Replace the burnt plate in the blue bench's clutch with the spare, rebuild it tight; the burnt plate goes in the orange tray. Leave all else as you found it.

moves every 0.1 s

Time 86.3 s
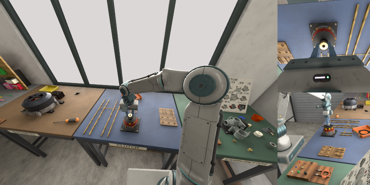C538 R485633355500600500400500509027e547537303

R500500500500551500500
R500500500500554500494
R500500500501555500500
R500500500501555500500
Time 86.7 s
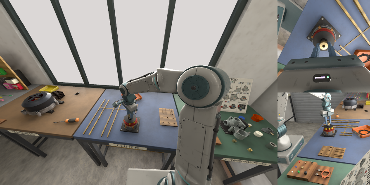C538 R485633355500600500445500584027e540535298

R500500500501555500500
R500500500501555500500
R500500500500555500500
R500500500500555500500
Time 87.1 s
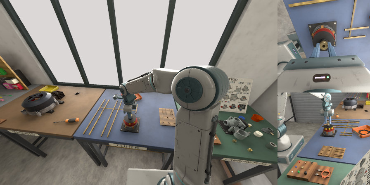C538 R485633355500600500525500597026e536533295

R500500500501555500500
R500499500501555500500
R500499500501555500500
R500499500501555500500
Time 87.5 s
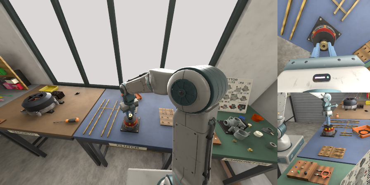C538 R485633355500600500588500547026e532533292

R500499500501555500500
R500499501501555500500
R500499501501555500500
R500499501501555500500
